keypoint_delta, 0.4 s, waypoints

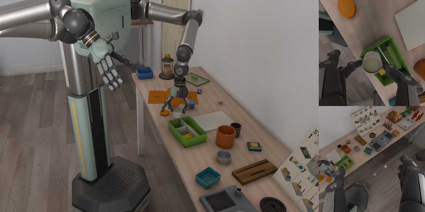R -117 408 911, 66 73 -15, -27 5 -96, 126, tips 0 -75 145, 23 74 147, 0 74 147, -23 74 147. L 108 778 1289, -2 100 0, 98 2 -22, 44, tips 0 33 145, 23 -80 145, 0 -29 146, -23 -77 145. Base. Camera 903, 1 51 86, 100 -1 0

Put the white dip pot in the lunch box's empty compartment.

R500500501501500500501500499 L504516475485500500515500504t500493499i500500500m500509498r500500500 B500500500
